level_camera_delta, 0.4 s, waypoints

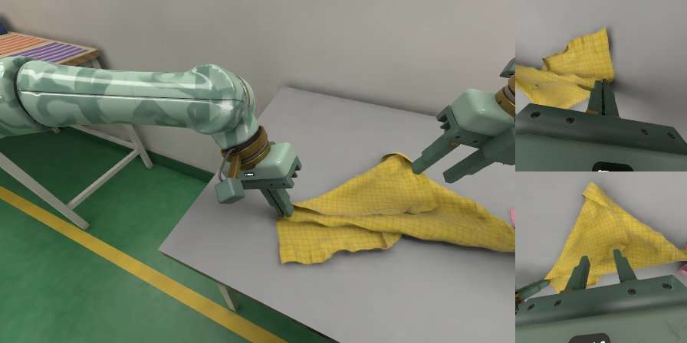R 285 247 226, -11 98 15, 96 14 -23, 42. L 48 318 199, 46 86 -20, -78 51 36, 2. Base. Head 0 48. Camera 489, 0 74 67, 100 0 0

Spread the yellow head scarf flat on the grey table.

R498500507498482493499 L500499500500500500503 B500500500 E500500
